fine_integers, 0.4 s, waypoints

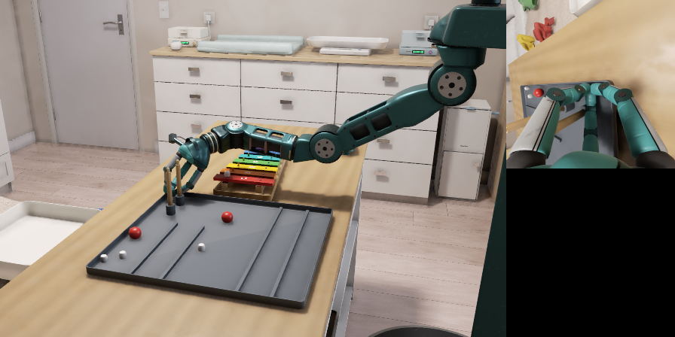R 717 296 814, 32 59 -74, -35 -66 -67, 0, tips 0 -8 152, 7 4 152, -7 4 153. Base. Camera -135 1293 1366, 48 -80 -35, -86 -51 0
71721,29625,81352,-23493,5878,-2263,0,0,-806,15206,657,379,15222,-687,396,15261,0,0,0

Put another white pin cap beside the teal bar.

69454,28329,81243,-23500,5892,-2239,0,0,-429,15099,274,89,14999,-262,82,14995,-1,0,0
